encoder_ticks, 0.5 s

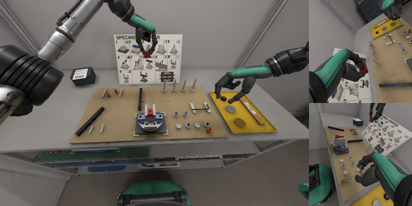R joints 56 92 -42 114 124 -67 -20, 405 -284 184, -24 24 -94, 71 70 0, 25, tips 15 26 124, 24 67 125, 6 67 126, -10 40 66, -21 39 60. L joints 96 11 -53 50 87 -84 -37, 632 2 265, 1 -4 -100, -29 96 -4, 14, tips 15 -32 124, 24 -61 125, 6 -62 125, -10 -43 56, -22 -42 51. Torso joints 227. Base. Head -3 40. Camera 147 -5 455, 67 -4 -75, -5 -100 1
2686,3091,1574,3345,3462,1285,1821,25,15,26,124,24,67,125,6,67,126,-10,40,66,-21,39,60,3135,2170,1449,2620,3037,1089,1631,14,15,-32,124,24,-61,125,6,-62,125,-10,-43,56,-22,-42,51,227,0,0,2048,2014,2501

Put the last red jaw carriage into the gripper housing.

2686,3065,1576,3325,3445,1271,1827,25,14,26,124,24,67,125,6,66,126,-10,40,66,-22,39,59,3144,2148,1447,2566,3038,1091,1603,0,18,-56,115,22,-49,122,5,-52,121,-10,-43,55,-21,-42,51,227,-66,4,2050,2014,2501
